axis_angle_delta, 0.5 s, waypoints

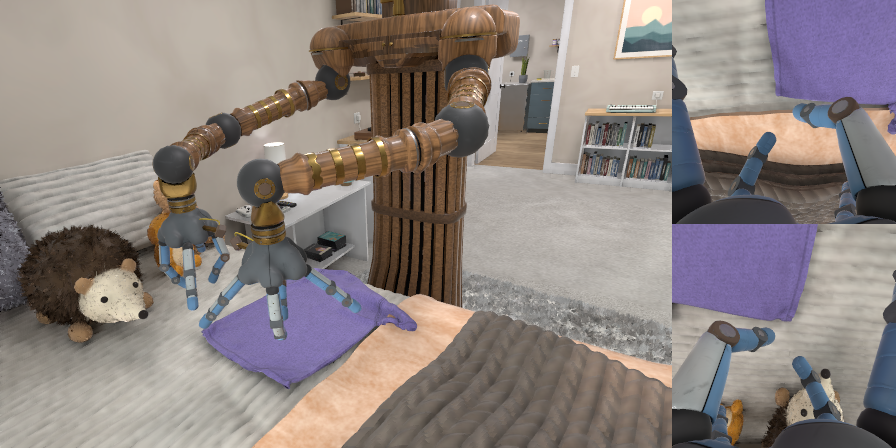R 839 -125 159, 0 0 -100, 77 -64 0, 40, tips 0 -30 179, 146 0 157, 0 30 178, -145 0 157. L 861 170 158, 0 0 -100, -76 -65 0, 39, tips 0 30 179, 146 0 157, 0 -29 178, -146 0 157. Base. Camera 1304 660 618, -74 -56 -37, -59 81 -7

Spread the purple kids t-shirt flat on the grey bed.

right position: 0.1 0.0 -10.8; gripper: 4.1; index: -0.1 0.0 0.0; middle: 0.0 0.0 0.0; ring: 0.0 0.0 -0.1
left position: 0.1 0.0 -10.8; gripper: 4.0; thumb: 0.0 0.0 0.0; index: 0.0 0.0 0.0; middle: 0.0 0.0 0.0; ring: 0.0 0.0 0.0
